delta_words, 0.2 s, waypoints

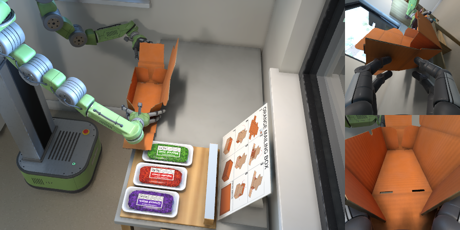R -122 1281 1153, 12 44 89, 99 0 -13, 126, tips 19 -100 127, 18 100 130, -18 77 144, -18 -78 143. L -123 1215 1496, 42 4 -91, -45 87 -17, 48, tips 19 32 147, 18 -32 147, -18 -31 147, -18 31 147. Base. Camera 2104, 1 75 66, 100 -1 0

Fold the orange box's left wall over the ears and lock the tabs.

R right 0 tipaway 0t500499500i500501499m500489504r500510504 L left 1 up 8 near 17 tipaway 6 cw 9 tipright 11 close 3t500500500i500502499m500501500r500501500 B500500500
